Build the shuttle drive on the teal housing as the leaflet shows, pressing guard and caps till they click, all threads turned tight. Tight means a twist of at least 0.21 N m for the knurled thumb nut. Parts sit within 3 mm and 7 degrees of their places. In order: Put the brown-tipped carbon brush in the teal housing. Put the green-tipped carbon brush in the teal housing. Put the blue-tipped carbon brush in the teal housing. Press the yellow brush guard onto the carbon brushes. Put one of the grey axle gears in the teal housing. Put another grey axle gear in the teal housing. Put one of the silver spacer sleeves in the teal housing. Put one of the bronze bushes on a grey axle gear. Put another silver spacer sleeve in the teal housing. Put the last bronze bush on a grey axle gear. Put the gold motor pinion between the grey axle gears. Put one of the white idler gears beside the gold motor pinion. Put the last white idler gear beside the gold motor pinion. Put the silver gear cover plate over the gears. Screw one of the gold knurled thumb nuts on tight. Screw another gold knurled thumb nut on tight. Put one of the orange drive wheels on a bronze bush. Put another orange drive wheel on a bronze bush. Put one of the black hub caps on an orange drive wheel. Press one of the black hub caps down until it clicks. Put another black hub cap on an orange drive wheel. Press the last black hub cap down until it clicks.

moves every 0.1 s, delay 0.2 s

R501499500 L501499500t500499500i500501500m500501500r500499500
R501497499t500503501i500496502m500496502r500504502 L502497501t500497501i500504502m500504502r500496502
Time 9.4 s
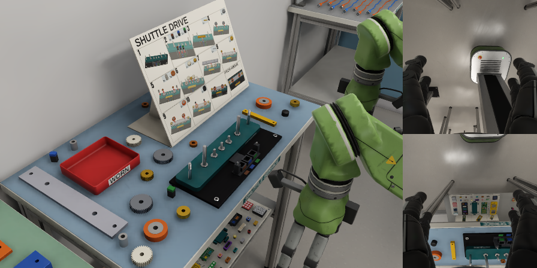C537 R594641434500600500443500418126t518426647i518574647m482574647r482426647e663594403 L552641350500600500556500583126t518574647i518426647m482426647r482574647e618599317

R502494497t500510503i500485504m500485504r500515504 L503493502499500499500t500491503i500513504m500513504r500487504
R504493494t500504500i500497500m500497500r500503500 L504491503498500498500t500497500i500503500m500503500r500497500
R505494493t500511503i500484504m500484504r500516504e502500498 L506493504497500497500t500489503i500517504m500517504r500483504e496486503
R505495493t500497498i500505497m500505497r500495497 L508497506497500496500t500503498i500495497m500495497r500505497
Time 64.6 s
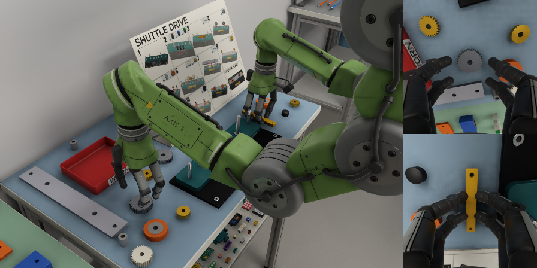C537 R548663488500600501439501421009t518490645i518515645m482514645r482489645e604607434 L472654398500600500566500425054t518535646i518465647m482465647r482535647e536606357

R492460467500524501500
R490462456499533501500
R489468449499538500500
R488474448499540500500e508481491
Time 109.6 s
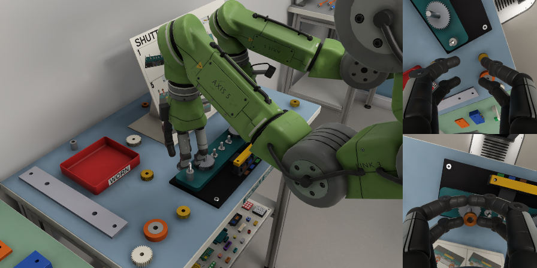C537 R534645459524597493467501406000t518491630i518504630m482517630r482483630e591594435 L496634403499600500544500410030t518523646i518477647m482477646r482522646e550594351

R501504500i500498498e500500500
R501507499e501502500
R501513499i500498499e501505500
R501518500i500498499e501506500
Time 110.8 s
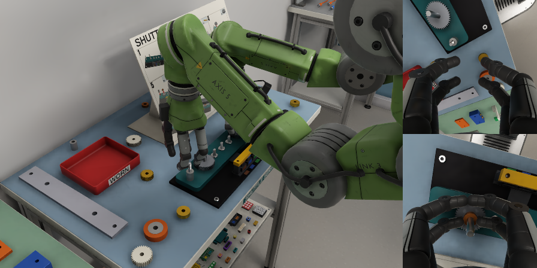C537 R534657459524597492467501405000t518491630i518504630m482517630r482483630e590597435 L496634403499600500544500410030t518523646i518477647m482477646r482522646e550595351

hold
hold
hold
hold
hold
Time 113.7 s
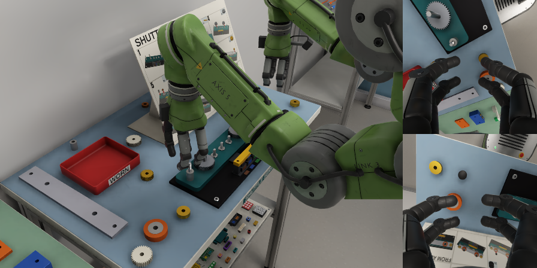C537 R560640496506600497468499405032t518476631i518524631m482524631r482476631e602593439 L496634403500600500544500410030t518523646i518477647m482477646r482522646e549595352

R515511519
R508509510502500501500
R503506503
hold
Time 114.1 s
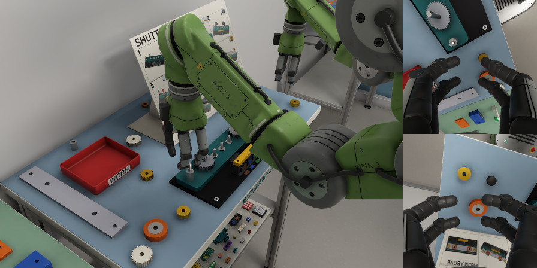C537 R569644509500600500467500405032t518476631i518524631m482524631r482476631e604597443 L496634403499600500544500410030t518523646i518477647m482477646r482522646e549595352

hold
hold
R501499499
B507497500
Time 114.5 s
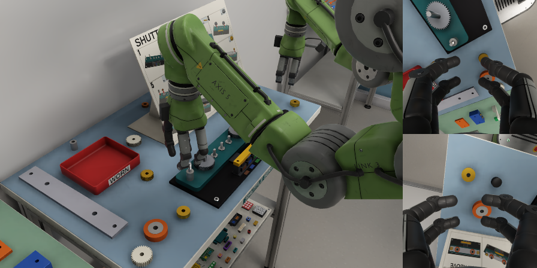C537 R569646510500600501467501405032t518476631i518524631m482524631r482476631e604598442 L496634403499600500544500410030t518523646i518477647m482477646r482522646e549595352

B520492500
B534487500
B543484499
B547482499
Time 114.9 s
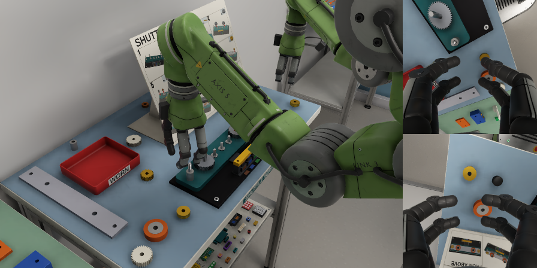C537 R569645512499600502467501405032t518476631i518524631m482524631r482476631e602598445 L495634404499600500544501410030t518523646i518477647m482477646r482522646e547595355

B547481499
B541484500
B530488500
B515494500
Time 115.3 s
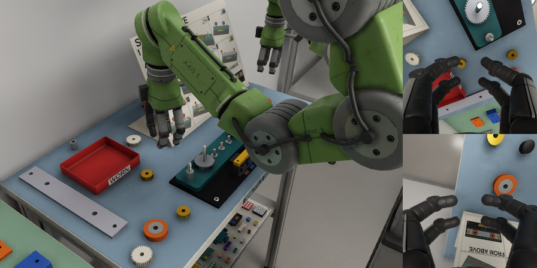C537 R556646530500600501467501405032t518476631i518524631m482524631r482476631e591598461 L483635423500600500544500410030t518523646i518477647m482477646r482522646e536595371

hold
hold
hold
hold
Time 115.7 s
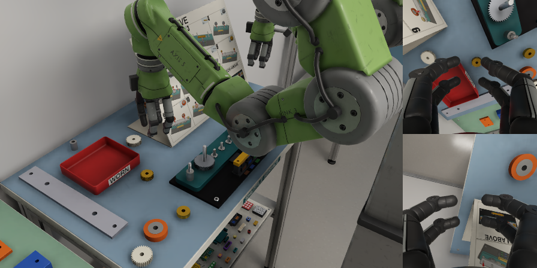C537 R552646537500600501467501406032t518476631i518524631m482524631r482476631e586598468 L478635430500600499544500410030t518523646i518477647m482477646r482522646e532595377

hold
hold
hold
hold
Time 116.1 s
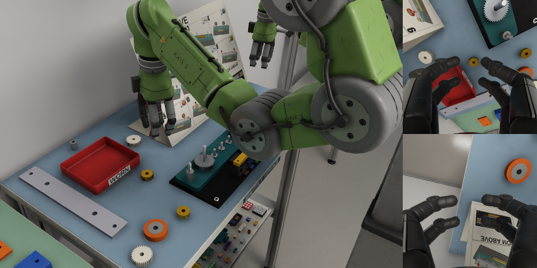C537 R552646536500600501467501406032t518476631i518524631m482524631r482476631e586598468 L479634428499600500544500410030t518523646i518477647m482477646r482522646e531595378

hold
L496496499500503500500
L488494503500509500500e491493508
L473498508500518500500e482492515
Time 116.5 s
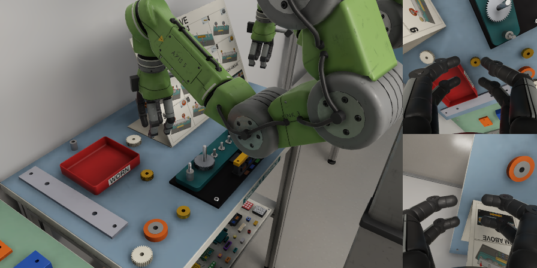C537 R552646536500600501467501406032t518476631i518524631m482524631r482476631e586598468 L479634429499600500544500410030t518523646i518477647m482477646r482522646e532595378

L459505512500527500500e473495520
Re500501500 L447512515500536500500e463502526
L441516516500541501500
L438519516501544501500
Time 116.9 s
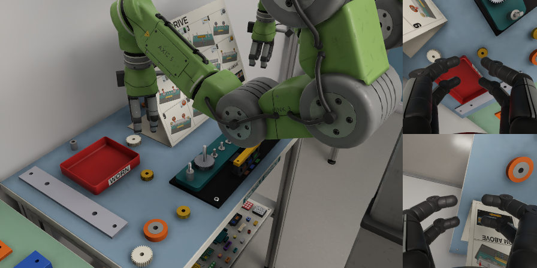C537 R552646536500600501467501406032t518476631i518524631m482524631r482476631e586598468 L469634432500600500522500402030t518523646i518477647m482477646r482522646e524593383

L439520516501543502500
L443521515501540502500
L450521514501535502500
L460520511501528502500
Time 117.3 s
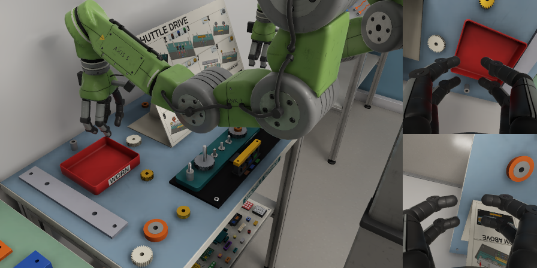C537 R552646536500600501467501406032t518476631i518524631m482524631r482476631e586598468 L444642438501600499464500407030t518523646i518477647m482477646r482522646e505594395

L471518508501522502500
L483514504501514502500
L491510501501507502500
L497506499
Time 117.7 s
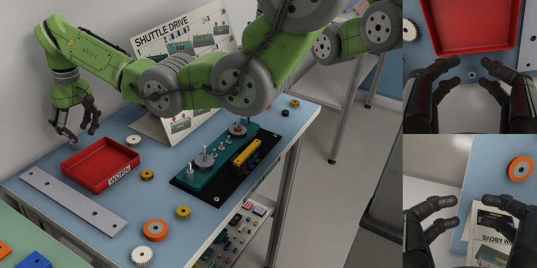C537 R552646536500600501467501406032t518476631i518524631m482524631r482476631e586598468 L426651443501600499429500430030t518523646i518477647m482477646r482522646e491591401

hold
hold
hold
hold
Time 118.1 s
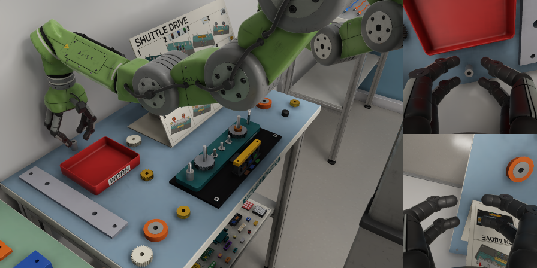C537 R552646536500600501467501406032t518476631i518524631m482524631r482476631e586598468 L424654444500600500425500434030t518523646i518477647m482477646r482522646e489591402

hold
L502500501500493500500
L503502502500485500500
L503510502500482500500
L502517502501483500500
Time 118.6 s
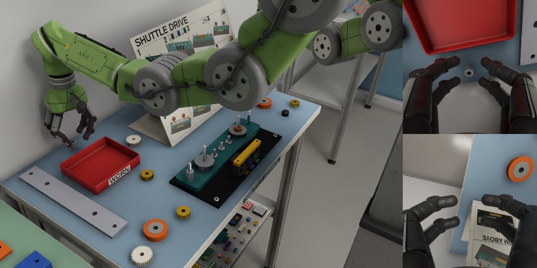C537 R552646536500600501467501406032t518476631i518524631m482524631r482476631e586598468 L424654444499600500427500432030t518523646i518477647m482477646r482522646e490591402

L501517501501489500500
L500512500t500498500i500503499m500502500r500498500
L501506499t500496500i500505499m500505500r500496500
L501502499t500496500i500505500
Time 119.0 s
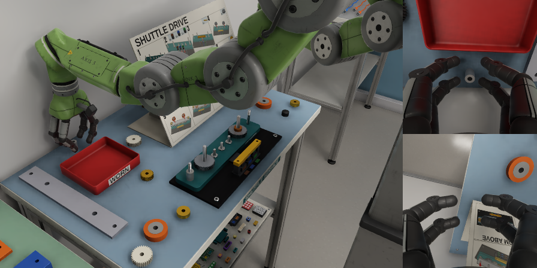C537 R552646536500600501467501406032t518476631i518524631m482524631r482476631e586598468 L424659445500600500444500417030t518523646i518477647m482477646r482522646e489592403

L501500499t500496500i500504500m500505500r500496500
L501500499t500496500i500504500m500505500r500496500
L501501499t500496500i500504500m500505500
Lt500496500i500504500m500505500r500496500
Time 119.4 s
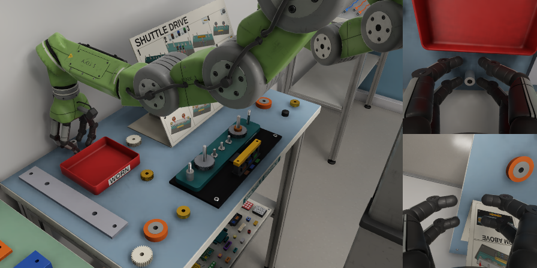C537 R552646536500600501467501406032t518476631i518524631m482524631r482476631e586598468 L424661445499600501444500417021t518519646i518482646m482482646r482519646e489592403

Lt500496500i500504500m500501500r500499500
L501500499t500496500i500504500m500499500r500501500
Lt500496500i500504500
Lt500496500i500504500
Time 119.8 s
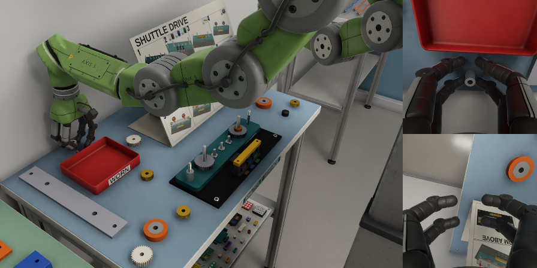C537 R552646536500600501467501406032t518476631i518524631m482524631r482476631e586598468 L424662445499600501444500417011t518514646i518487646m482485647r482516647e489592403

Lt500496500i500504500
Lt500496500i500504500
Lt500496500i500504500
Lt500499499i500503498m500505498r500496499
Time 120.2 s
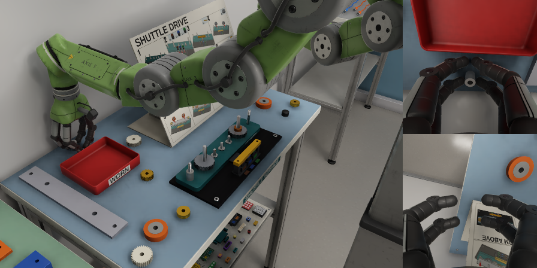C537 R552646536500600501467501406032t518476631i518524631m482524631r482476631e586598468 L424662445499600501444500417001t518509646i518491646m482484647r482517646e489592403

L501498499t500498500i500502500m500503500r500498500
L502492499t500497500i500503500m500505500r500496500
L504484499501500502500t500497499i500504499m500504499r500496499
L516478498504499507500t500497498i500506497m500504498
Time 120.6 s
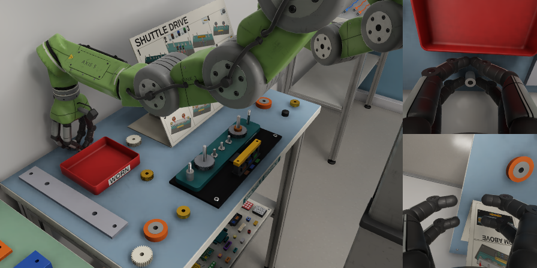C537 R552646536500600501467501406032t518476631i518524631m482524631r482476631e586598468 L424662445499600501444500417000t518507646i518493646m482486646r482517646e490592403

L531475496508499512500r500496498
L547478494512500516500
L556482492513501519500
R501499499 L563487489511504515500
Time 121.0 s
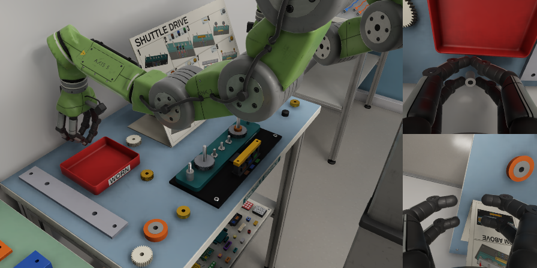C537 R552646536500600501467501405032t518476631i518524631m482524631r482476631e586598468 L430654445490599506445500417000t518506646i518494646m482486647r482516647e500599397

L565489487507509509500
Re499499501 L565491489502512502500e543509467
L564492494497512496500t500498499i500504498
L563491505492509491500
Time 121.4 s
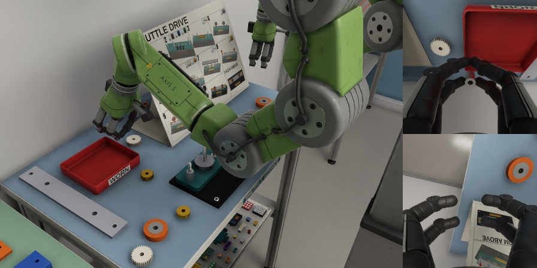C537 R552646536500600501467501406032t518476631i518524631m482524631r482476631e586598468 L454647442470593522440500420000t518506646i518494646m482486646r482516646e528610380

L563491517489506487500
L561491526486502485500
L559490532486500485500
L559490533488500487500
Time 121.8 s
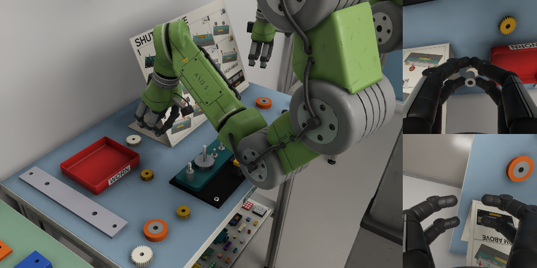C537 R552646536500600501467501406032t518476631i518524631m482524631r482476631e586598468 L480644444482597517430499428000t518507646i518494646m482486646r482516646e535608375

L561492531490501489500
L563493527494502493500
Re500499500 L565495523497503496500e509491517
L564497520500503498500
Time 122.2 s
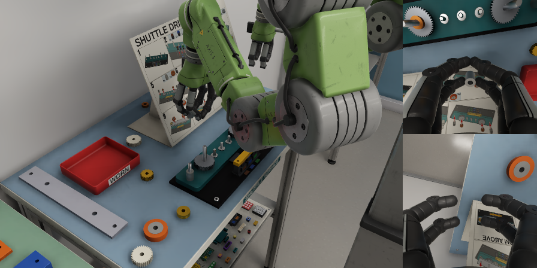C537 R552646537500600501467501406032t518476631i518524631m482524631r482476631e586598468 L504641456498600500430499428000t518507646i518494646m482486646r482516646e532599387

L561498517502504500500
L553500515503504501500
L542504511502503501500
L528507507501502500500
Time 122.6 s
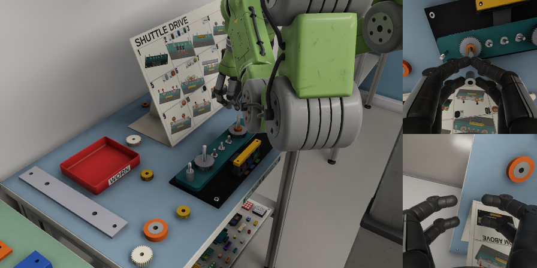C537 R552646536500600501467501406032t518476631i518524631m482524631r482476631e586598468 L529639466500600498427499432000t518507646i518494646m482486646r482516646e537596392

L514509503
L505508500501501499500
Li500503499
hold
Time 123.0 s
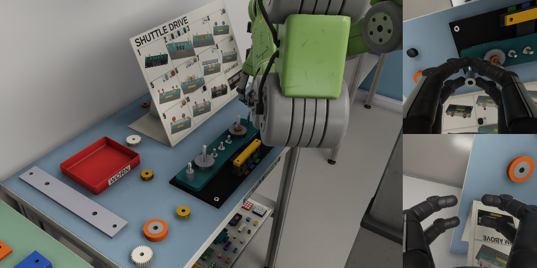C537 R552646537500600501467501406032t518476631i518524631m482524631r482476631e586597468 L541642470499600500425499434000t518507646i518494646m482486646r482516646e540597395

hold
Li500503498
L499500500
L498501500500500499500
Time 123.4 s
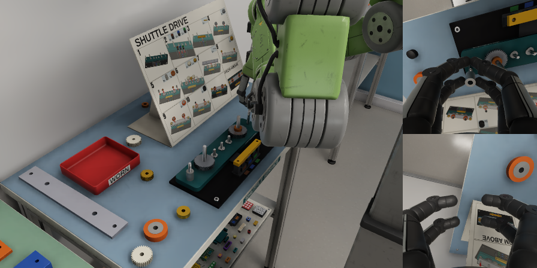C537 R552646536500600501467501406032t518476631i518524631m482524631r482476631e586597468 L542643470499600500425500434000t518507646i518494646m482486646r482516646e540597394

L498501499
L499502498
L500505498
L500508499
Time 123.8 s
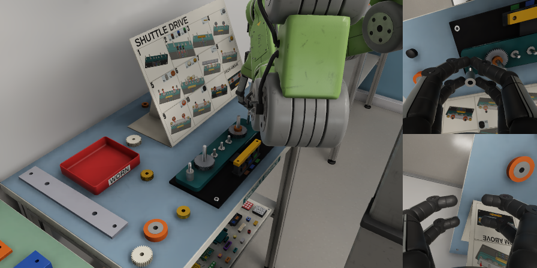C537 R552646537500600501467501406032t518476631i518524631m482524631r482476631e586597468 L541643470500600500425500434000t518507646i518493646m482486646r482516646e539597395

L501514499i500504499
L500520499
L500523498
L500521499i500504498
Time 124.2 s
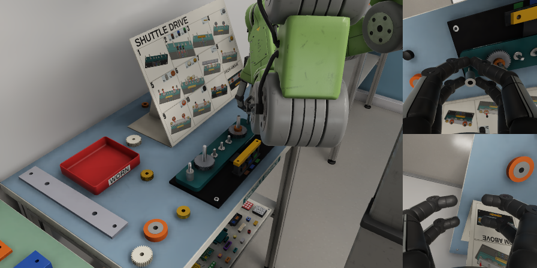C537 R552646536500600501467501406032t518476631i518524631m482524631r482476631e586597468 L541648470500600500425500434000t518507646i518493646m482486646r482516646e539599394

L500515499500500500500
L500508498
L500503498
hold
